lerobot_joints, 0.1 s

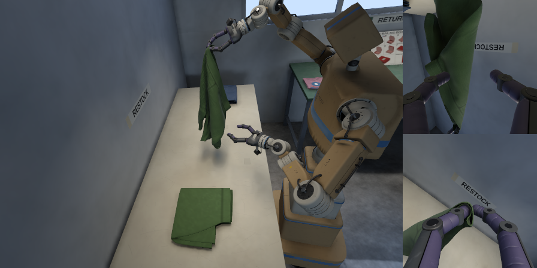R joints 127 -5 -64 43 -77 -30 174, 594 -22 1471, 88 21 -42, 42 -75 52, 0, tips 0 -6 147, 0 9 148. L joints 48 52 -89 130 39 -36 -49, 469 136 1125, 87 -49 -8, 50 87 0, 59, tips 0 38 146, 0 -38 146. Torso joints 586. Base. Camera 351 953 1790, 26 -73 -63, -96 -24 -11
{"right_j1.pos": 126.9, "right_j2.pos": -5.1, "right_j3.pos": -63.7, "right_j4.pos": 42.6, "right_j5.pos": -77.1, "right_j6.pos": -29.7, "right_j7.pos": 174.2, "right_grip.pos": 0, "right_thumb_x.pos": 0.0, "right_thumb_y.pos": -5.8, "right_thumb_z.pos": 147.0, "right_index_x.pos": 0.0, "right_index_y.pos": 9.4, "right_index_z.pos": 147.6, "left_j1.pos": 48.0, "left_j2.pos": 52.0, "left_j3.pos": -88.8, "left_j4.pos": 130.4, "left_j5.pos": 38.6, "left_j6.pos": -36.0, "left_j7.pos": -48.5, "left_grip.pos": 47, "left_thumb_x.pos": 0.0, "left_thumb_y.pos": 38.2, "left_thumb_z.pos": 145.8, "left_index_x.pos": 0.0, "left_index_y.pos": -37.6, "left_index_z.pos": 146.4, "t1.pos": 585.7, "forward.pos": 0.0, "left.pos": 0.0, "turn_left.pos": 0.0}

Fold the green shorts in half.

{"right_j1.pos": 121.1, "right_j2.pos": -6.2, "right_j3.pos": -51.0, "right_j4.pos": 42.6, "right_j5.pos": -76.0, "right_j6.pos": -43.8, "right_j7.pos": 174.8, "right_grip.pos": 0, "right_thumb_x.pos": 0.0, "right_thumb_y.pos": 27.3, "right_thumb_z.pos": 124.4, "right_index_x.pos": 0.0, "right_index_y.pos": -37.1, "right_index_z.pos": 112.9, "left_j1.pos": 48.0, "left_j2.pos": 52.0, "left_j3.pos": -88.8, "left_j4.pos": 130.4, "left_j5.pos": 38.7, "left_j6.pos": -35.9, "left_j7.pos": -48.6, "left_grip.pos": 47, "left_thumb_x.pos": 0.0, "left_thumb_y.pos": 38.4, "left_thumb_z.pos": 145.8, "left_index_x.pos": 0.0, "left_index_y.pos": -37.9, "left_index_z.pos": 146.4, "t1.pos": 585.7, "forward.pos": 0.0, "left.pos": 0.0, "turn_left.pos": 0.0}
